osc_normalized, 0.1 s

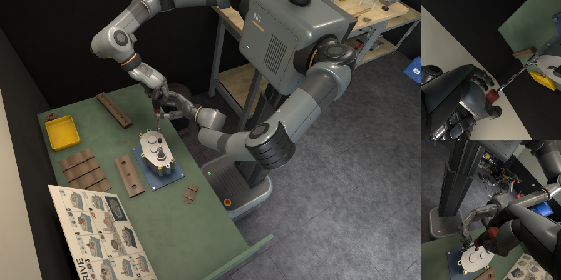R 470 -113 1151, 0 0 -100, -67 74 1, 24, tips 16 27 123, 25 67 124, 6 67 124, -13 41 58. L 468 -112 1084, 94 -35 -1, 35 93 14, 52, tips 17 -12 123, 27 -81 125, 6 -81 124, -16 -81 121. Base. Camera 682 495 1807, -36 -45 -82, -86 50 10

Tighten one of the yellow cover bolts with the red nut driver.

[-0.001, -0.003, 0.000, 0.001, 0.000, -0.022, 0.81, 0.000, 0.000, 0.000, 0.000, 0.000, 0.000, 0.000, 0.000, 0.000, 0.000, 0.000, 0.000, 0.000, 0.000, 0.000, 0.000, 0.000, 0.000, -0.09, 0.000, 0.000, 0.000, 0.000, 0.000, 0.000, 0.000, 0.000, 0.000, 0.000, 0.000, 0.000, 0.000, 0.000, 0.000]
